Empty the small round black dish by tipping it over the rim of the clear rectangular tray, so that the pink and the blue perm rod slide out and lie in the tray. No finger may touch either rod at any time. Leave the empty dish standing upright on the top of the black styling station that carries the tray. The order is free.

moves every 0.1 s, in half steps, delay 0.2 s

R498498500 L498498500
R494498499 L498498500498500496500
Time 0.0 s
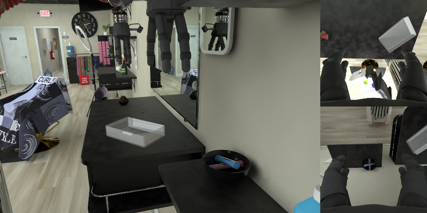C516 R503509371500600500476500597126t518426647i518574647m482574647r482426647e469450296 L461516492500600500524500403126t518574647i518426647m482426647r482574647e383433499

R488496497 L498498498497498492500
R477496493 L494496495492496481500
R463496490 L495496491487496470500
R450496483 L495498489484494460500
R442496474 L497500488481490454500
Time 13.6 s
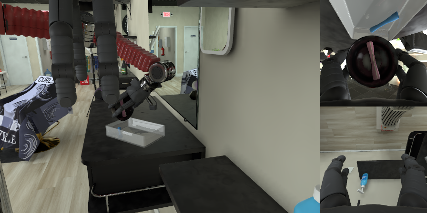C516 R481509316500600500476500597126t518426647i518574647m482574647r482426647e443458244 L462559464431561539451500413094t519556647i518446647m482453647r482547647e434487469

Li501513501m501509500r501491500
Li501513501m501509500r501491500
Li501514501m501509500r501491500
Li501514501m501509500r501491500
L498496500502502502500i501514501m501509500r501491500
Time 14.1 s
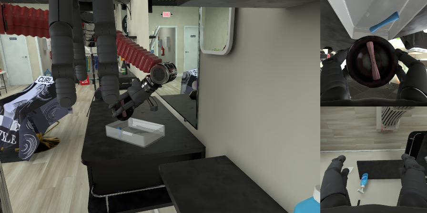C516 R481509317500600500476500597126t518426647i518574647m482574647r482426647e443458244 L462559464431560539451500413094t518556647i518446647m482453647r482547647e435486468

L500496500504506504500i501514501m501509500r501491500e508496485
L502494500507512507500i501514501m501509500r501491500e511486475
L504492502511518507500i501513501m501509500r501491500
L504494502513524511500i501514501m501509500r501491500
L504494504515526514500i501514501m501509500r501491500e516498460
L504494504515528514500i501514501m501509500r501491500
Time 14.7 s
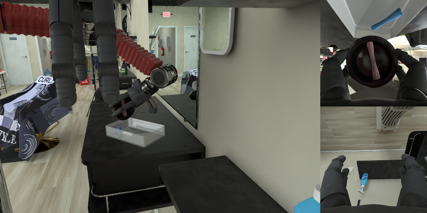C516 R481509317500600500476500597126t518426647i518574647m482574647r482426647e443458244 L463559464432555548444502417094t518556647i518446647m482453647r482547647e438485463

L506492505515528514500i501514501m501509500r501491500e514496461
L504494504515528514500i501514501m501509500r501491500e512498465
L504492504515528512500i501514501m501509500r501491500
L502494502515528514500i501514501m501509500r501491500e507498471
L502494504515526514500i501514501m501509500r501491500
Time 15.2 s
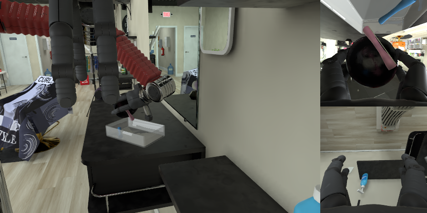C516 R481509317500600500476500597126t518426647i518574647m482574647r482426647e443458244 L465557466441538571424503435094t518556647i518446647m482453647r482547647e441484453

L504494502513522511500i501514501m501509500r501491500
L502496502509518509500
L500496502508512505500
L498496502506508503500
L498496500
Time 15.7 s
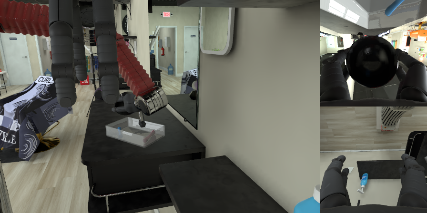C516 R481509316500600500476500597126t518426647i518574647m482574647r482426647e443458244 L467556468455523586412500453094t518556647i518446647m482453647r482547647e443485447

hold
hold
L498494500492500497500
L498492502485502492500
L500490504471506487500e492442541
